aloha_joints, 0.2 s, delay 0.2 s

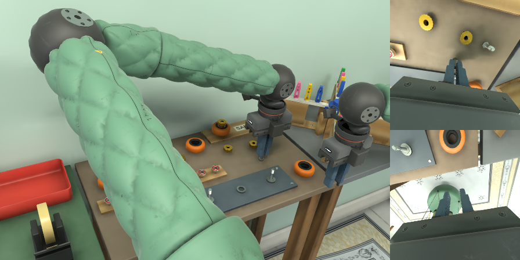R joints 93 39 -90 128 92 -90 66, 562 -53 70, 0 0 -100, 40 -92 0, 24. L joints 111 32 -118 109 102 -70 89, 720 76 32, 0 0 -100, 33 -94 0, 6. Torso joints 465. Camera -78 365 667, 81 -10 -57, -9 -99 6
[1.939, 0.567, -2.056, 1.901, 1.783, -1.214, 1.556, 0.06, 1.620, 0.675, -1.570, 2.240, 1.611, -1.572, 1.150, 0.22, 0.465]

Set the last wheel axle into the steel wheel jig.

[2.006, 0.627, -2.030, 1.953, 1.832, -1.271, 1.549, 0.00, 1.616, 0.649, -1.567, 2.150, 1.607, -1.577, 1.087, 0.22, 0.465]
